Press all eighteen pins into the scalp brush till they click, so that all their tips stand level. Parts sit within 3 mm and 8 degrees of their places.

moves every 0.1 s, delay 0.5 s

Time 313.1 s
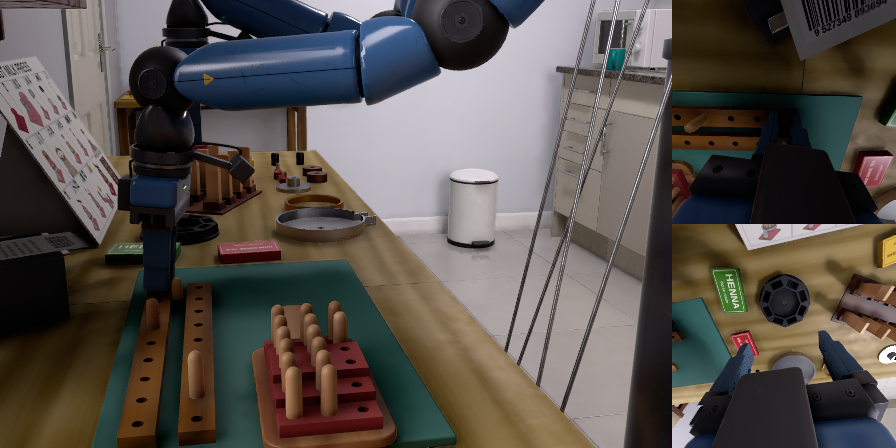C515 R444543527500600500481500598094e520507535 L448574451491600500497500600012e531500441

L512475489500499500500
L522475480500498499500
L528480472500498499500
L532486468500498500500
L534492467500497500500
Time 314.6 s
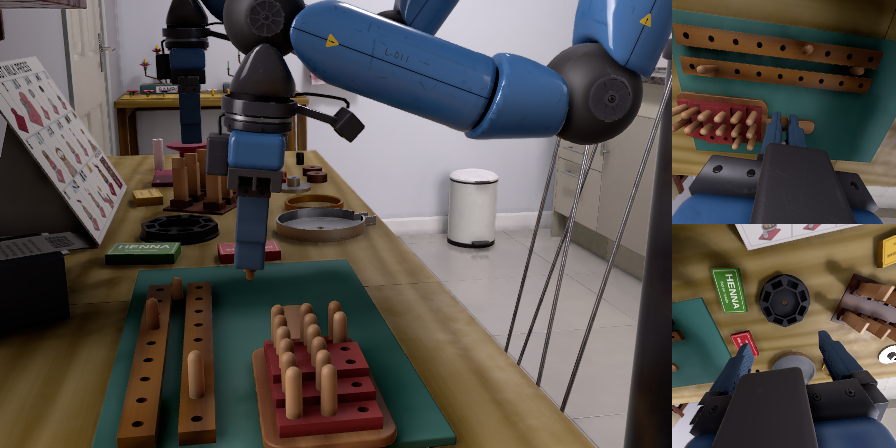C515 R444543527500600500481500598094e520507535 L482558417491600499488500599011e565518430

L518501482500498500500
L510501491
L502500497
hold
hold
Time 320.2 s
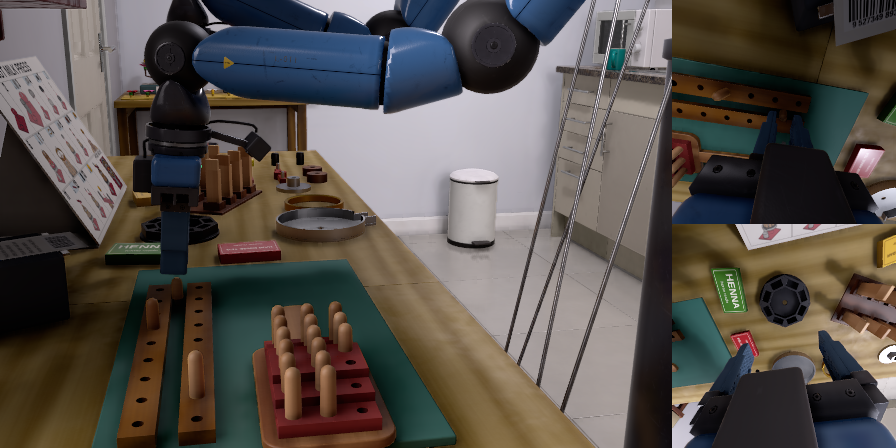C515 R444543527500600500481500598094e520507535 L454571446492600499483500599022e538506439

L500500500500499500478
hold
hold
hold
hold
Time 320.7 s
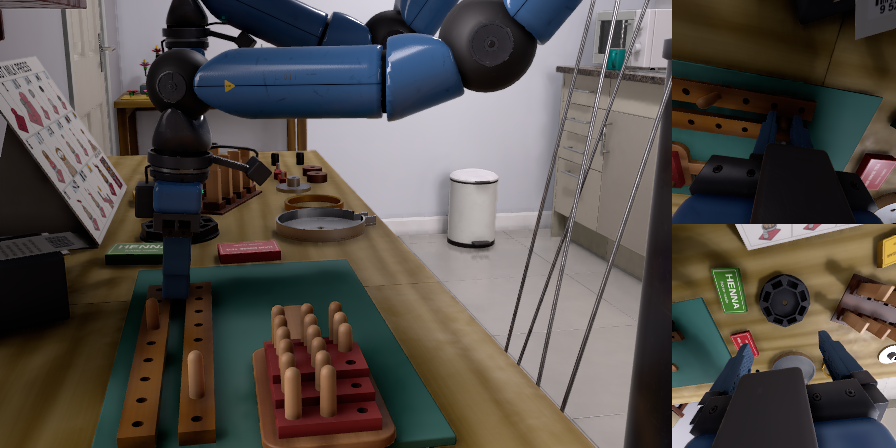C515 R444543527500600500481500598094e520507535 L454575446491600499483500599022e538505439

hold
L500493500
L500481500
L507474493
L518473480
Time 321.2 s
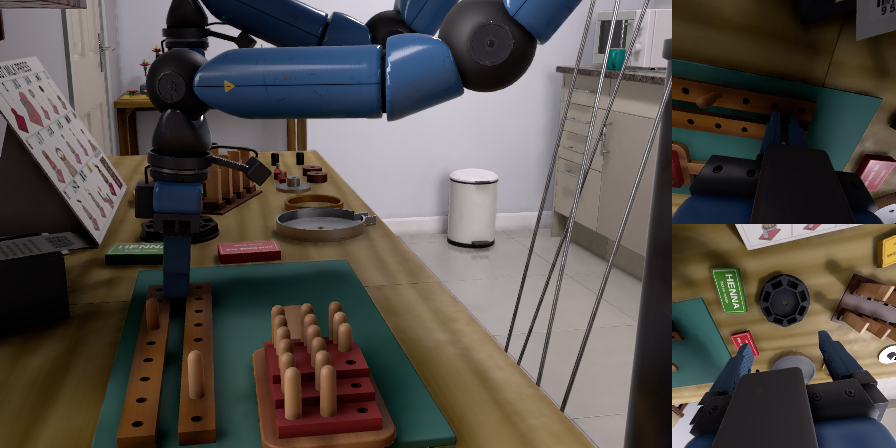C515 R444543527500600500481500598094e520507535 L454575446492600499482500598011e538505439

L527477469
L533484463
L535490460
L536493459
L536495459
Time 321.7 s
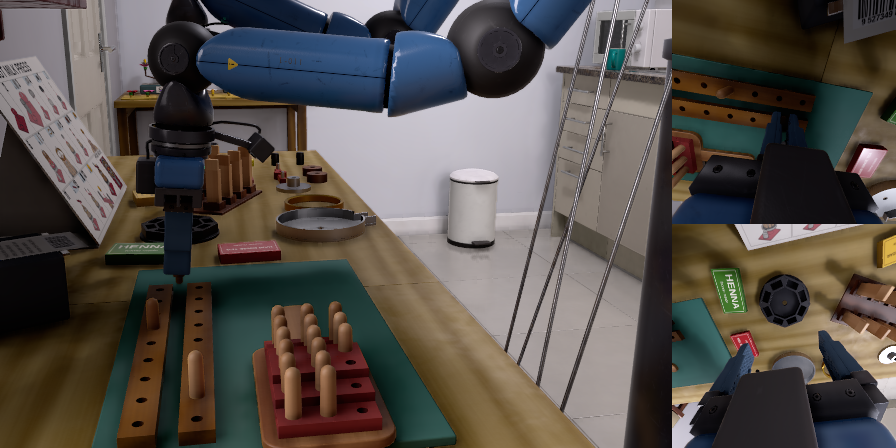C515 R444543527500600500481500598094e520507535 L457565442491600499482500598011e542509437

L536496459
L536497459
L536499459
L536500459
L534500460
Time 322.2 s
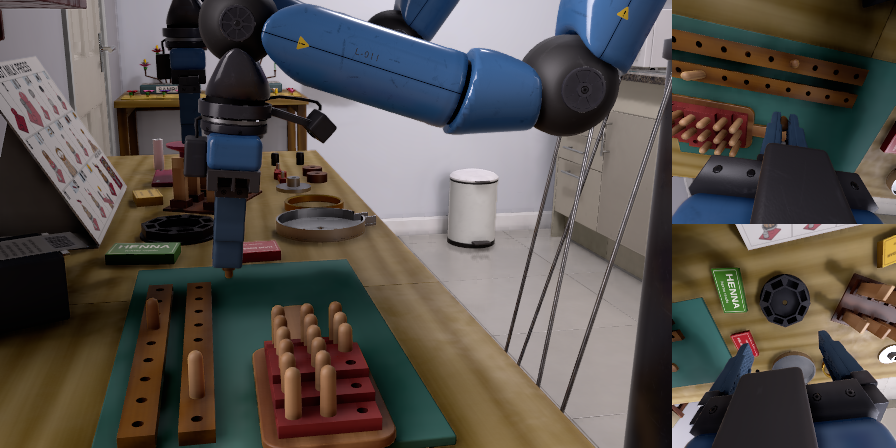C515 R444543527500600500481500598094e520507535 L478559418491600499482499598011e559517430

L530501466
L523503474
L515503484
L506501493
hold
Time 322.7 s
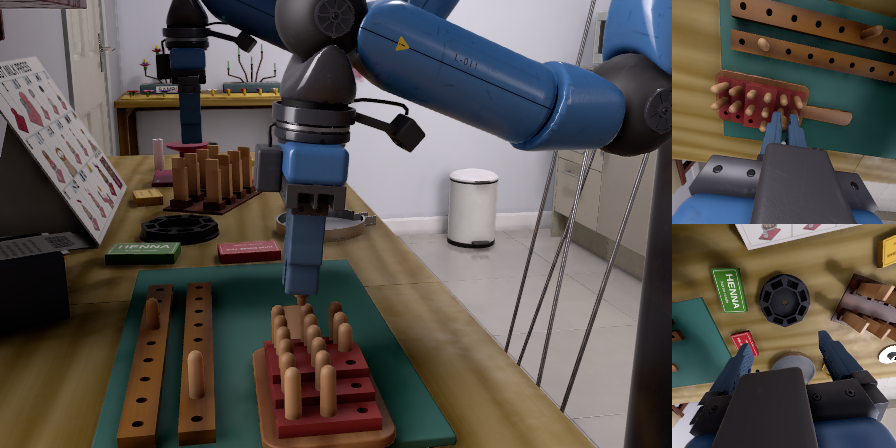C515 R444543527500600500481500598094e520507535 L496558398491600499482499598011e573520427

hold
hold
L500512500
L501523499
L501521499
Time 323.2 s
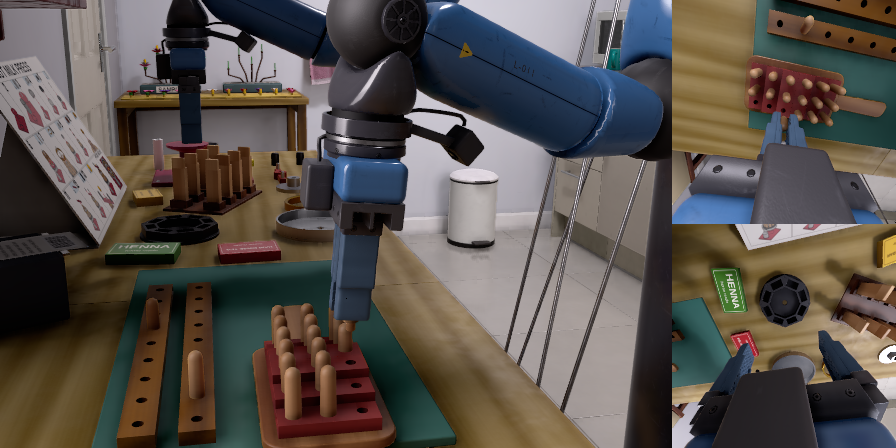C515 R444543527500600500481500598094e520507535 L503559391492600499482500598011e576521427

L500515500
L500513501
L500513500
L500510500
hold
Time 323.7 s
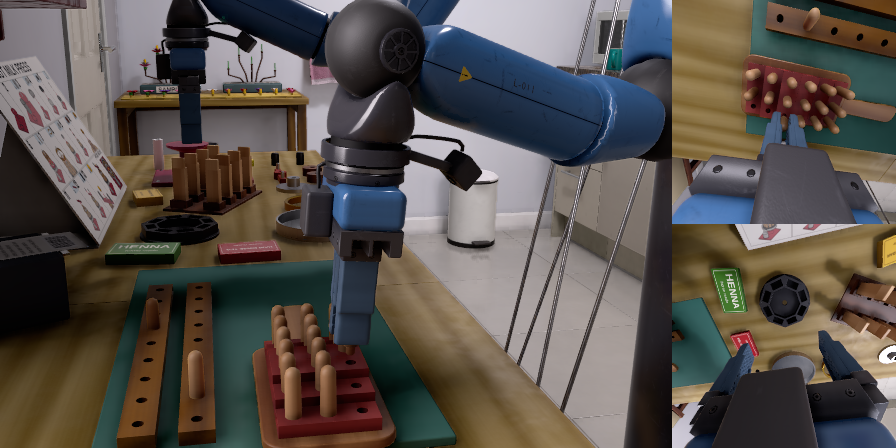C515 R444543527500600500481500598094e520507535 L503566390492600499482500598011e578521427

L500503499
L500498499
L500496499
hold
hold
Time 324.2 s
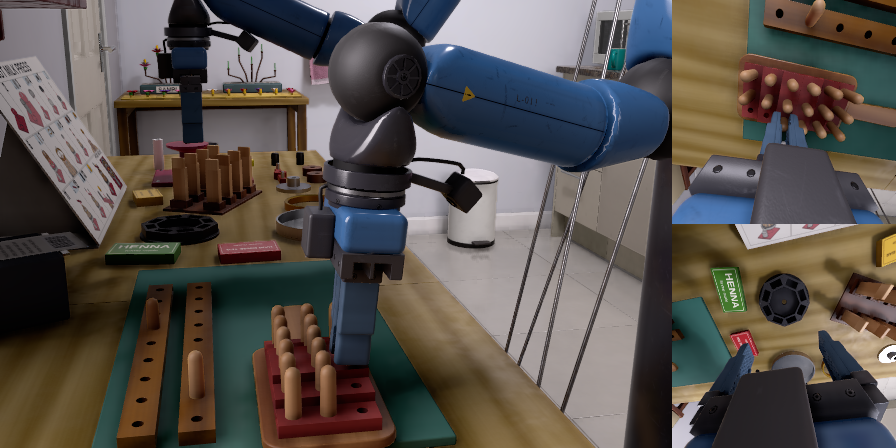C515 R445542527500600500481500598094e520507535 L503569391491600498482500598011e578521428

hold
hold
hold
L500501500
L500503500500501500510
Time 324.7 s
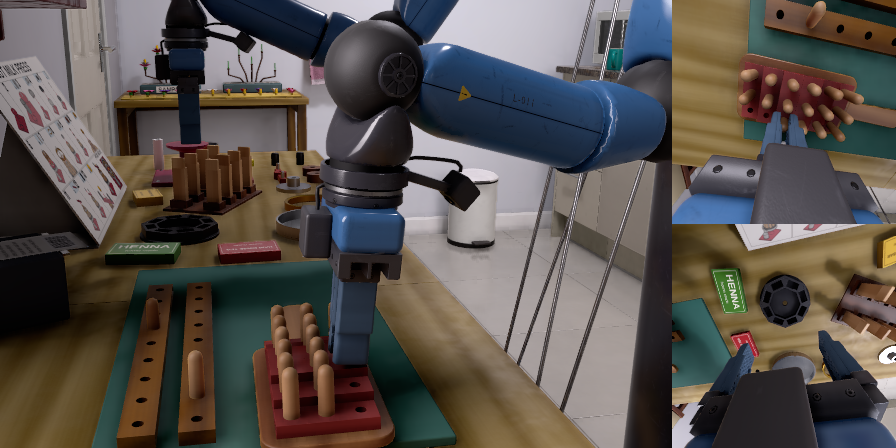C515 R444543527500600500481500598094e520507535 L503568390492600499482500598011e578521427

L500503501500501501505
hold
L500501501500500500500
L499499501
L499488501
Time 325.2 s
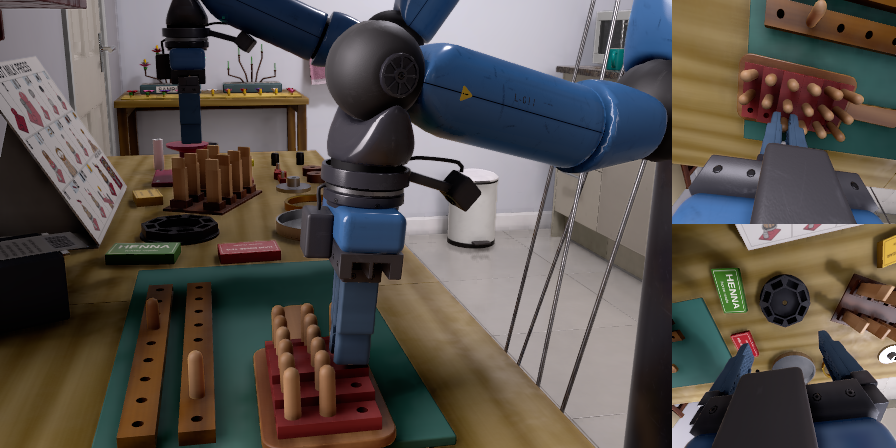C515 R444542527500600500481500598094e520507535 L503569390492600499483500598011e578521427

L498476502
L489473508
L478476515500500500506
L466486522
L458496527
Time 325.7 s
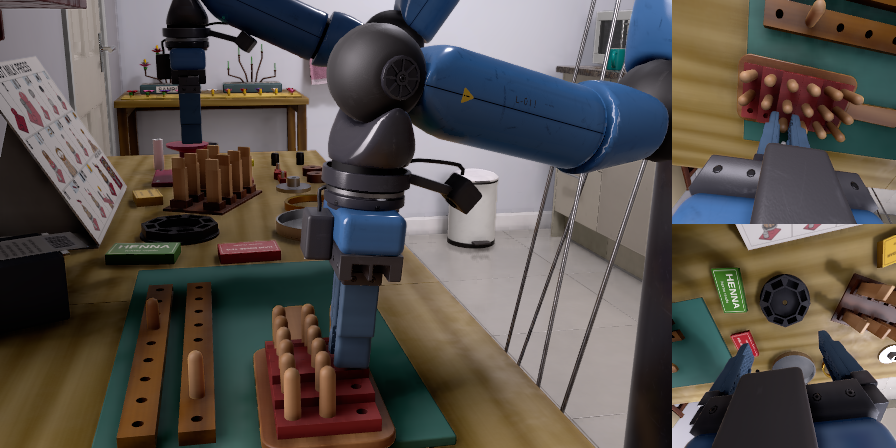C515 R444543527500600500481500598094e520507535 L502565390491600498483500599016e578521428

L455501529
L455504529
L456506529
L457507529
L458509528
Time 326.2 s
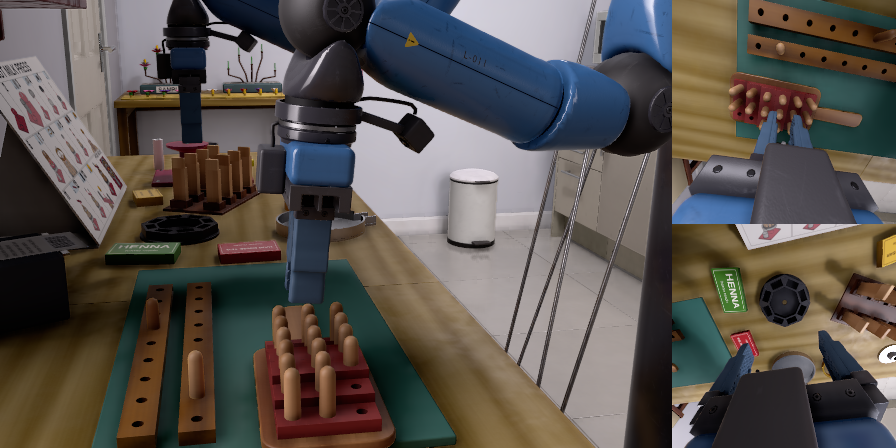C515 R444543527500600500481500598094e520507535 L486557401491600498483500599022e566519426

L460512526
L468511520
L477509514
L489505507
hold
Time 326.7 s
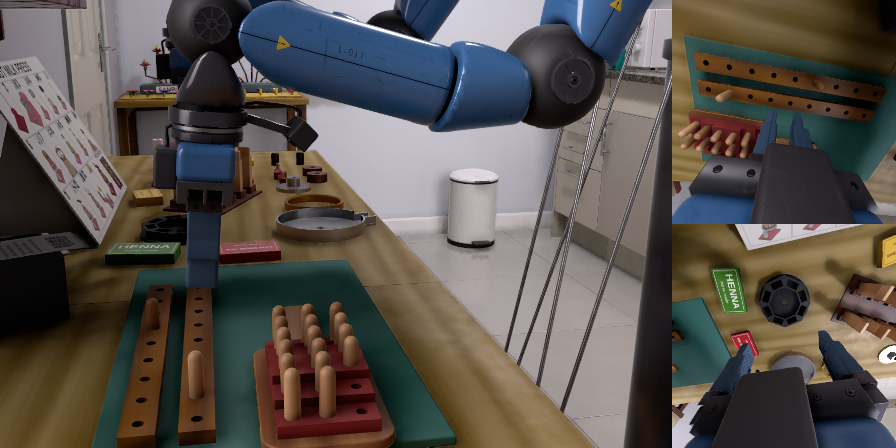C515 R444542527500600500481500598094e520507535 L463561416492600498483500599022e547511428

L501500500500501500500
hold
hold
L500510500
L501519500
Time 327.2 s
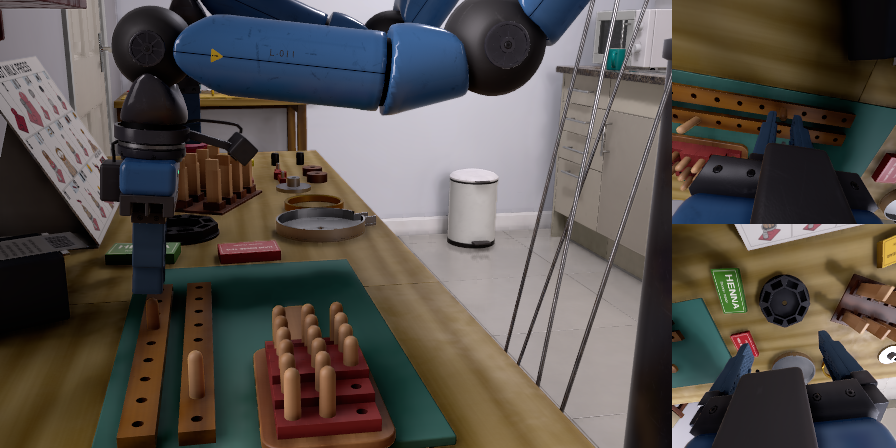C515 R444543527500600500481500598094e520507535 L453565423491600498483500599022e538505430

L501518499
L500511499
L500505500
hold
hold
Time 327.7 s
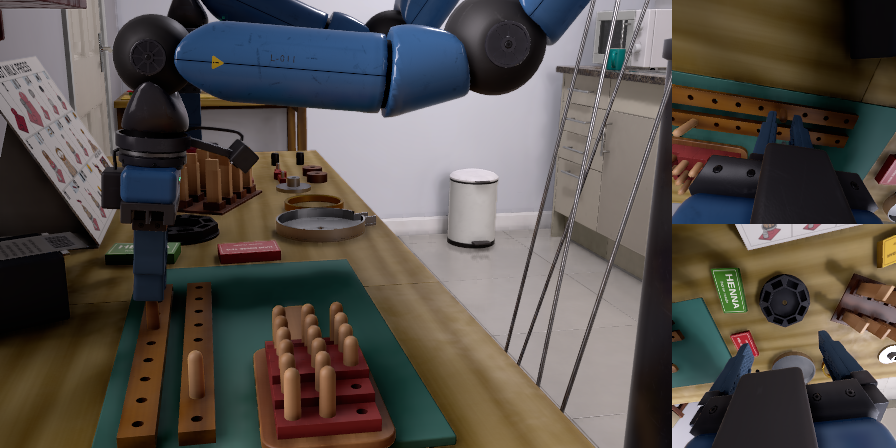C515 R444543527500600500481500598094e520507535 L453569423492600498484500599022e538505430

L500500500500500500478
hold
hold
hold
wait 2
L501498500
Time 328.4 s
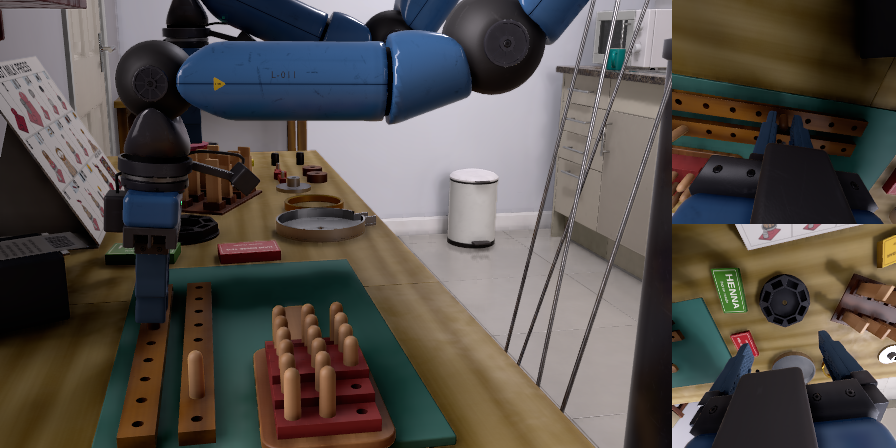C515 R444543527500600500481500598094e520507535 L453573422492600498484500599022e537505430

L501489500
L503479498
L513475490
L524476482
L531481476
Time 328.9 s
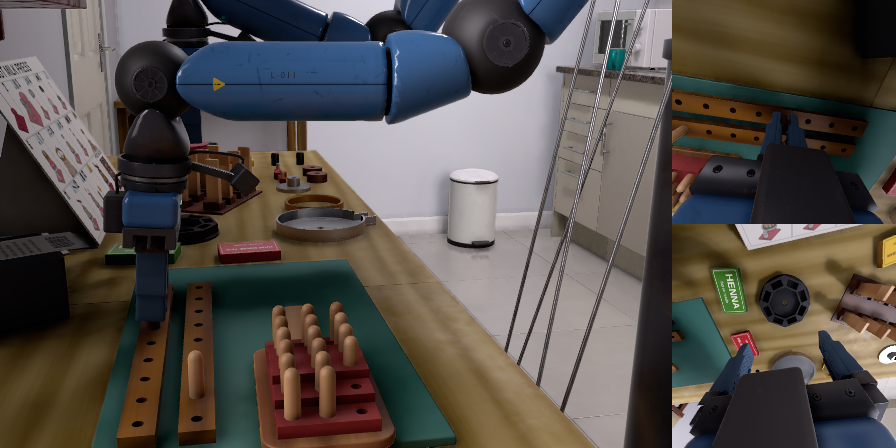C515 R444543527500600500481500598094e520507535 L453572422492600498484500599011e537505430

L535487473
L537491473
L537493472
L537495472
L537497472
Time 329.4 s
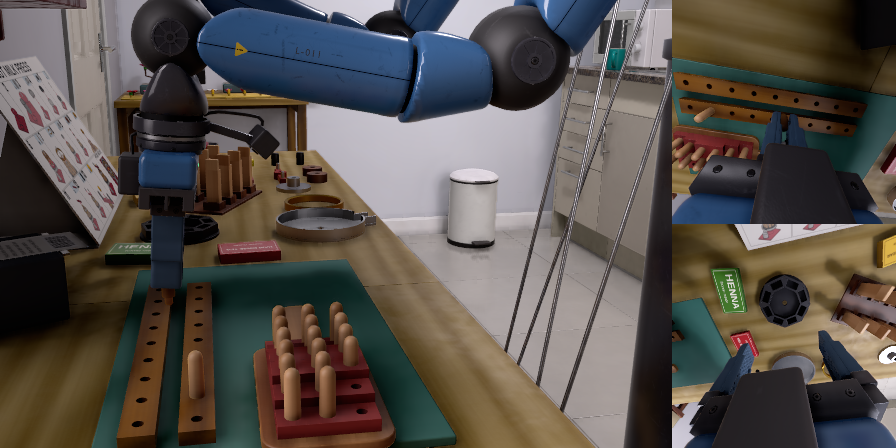C515 R444543527500600500481500598094e520507535 L462560416491600498484500599011e546511428

L537498472
L537498472
L536499473
L534501474
L527502479
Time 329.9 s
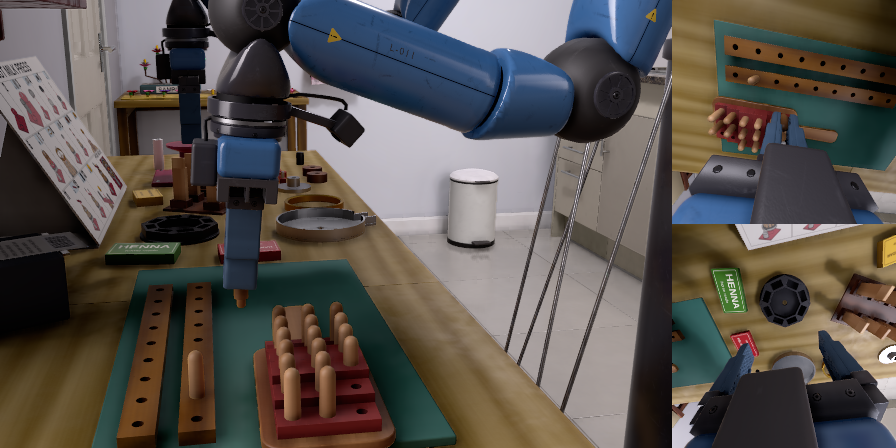C515 R444543527500600500481500598094e520507535 L485557399491600499484500599011e562517425

L519503485
L510502493500500500500
hold
L500500500
hold
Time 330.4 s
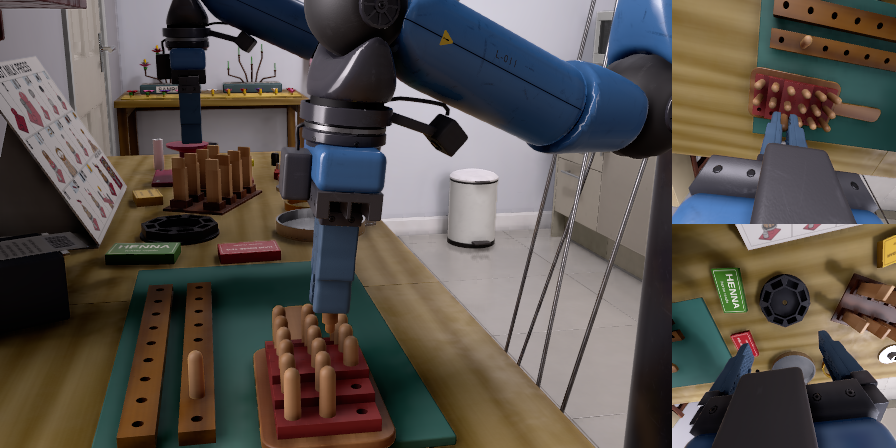C515 R444542527500600500481500598094e520507535 L501557386491600499484500599011e573520424

L500501500
L500509499
L500518499
L500519499
L500517500
L500513500
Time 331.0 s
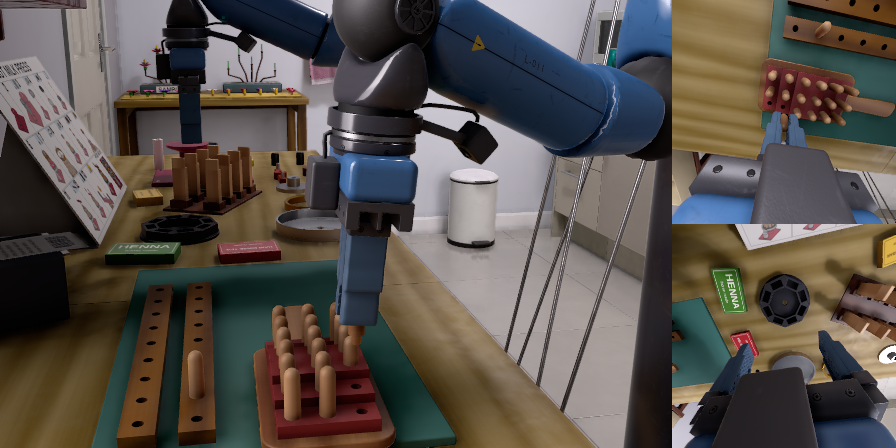C515 R444543527500600500481500598094e520507535 L504557384491600499484500599011e575520425

L500511500
L501512500
L500514500
L500512500
L500508500
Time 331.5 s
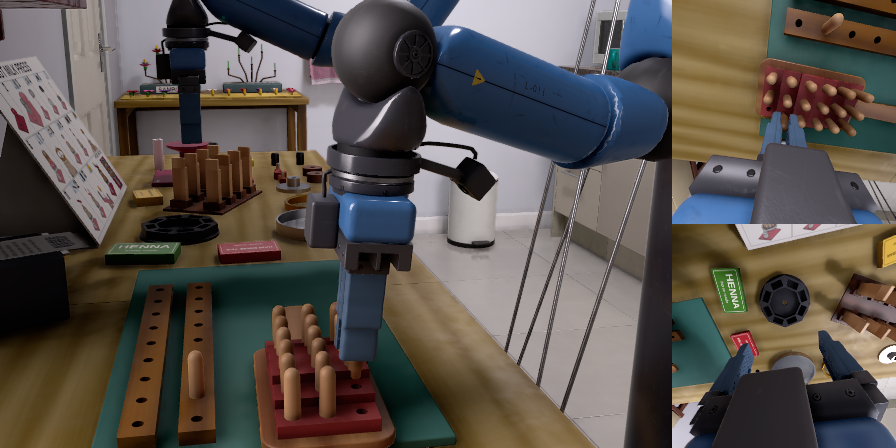C515 R444543527500600500481500598094e520507535 L504566384492600499484500599011e576521425

L500502500
L500497499
L500496499
L500496500
hold
